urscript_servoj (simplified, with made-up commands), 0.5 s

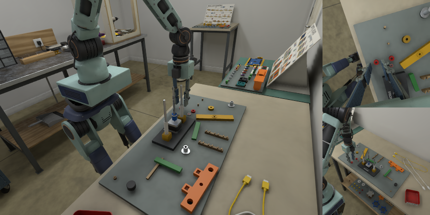R joints 11 32 41 124 -37 36 -34, 391 156 57, 0 0 -100, 100 -1 0, 34. Torso joints 399. Base. Camera 714 -480 475, -48 70 -53, 85 53 -7
servoj([0.1976, 0.5667, 0.7124, 2.1630, -0.6409, 0.6311, -0.5891])
rq_move(192)
set_torso([0.399])
set_base([0.000, 0.000, 0.0000])

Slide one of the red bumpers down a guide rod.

servoj([0.1480, 0.6161, 0.6512, 2.1653, -0.6984, 0.5794, -0.5426])
set_base([0.000, 0.000, -0.0001])
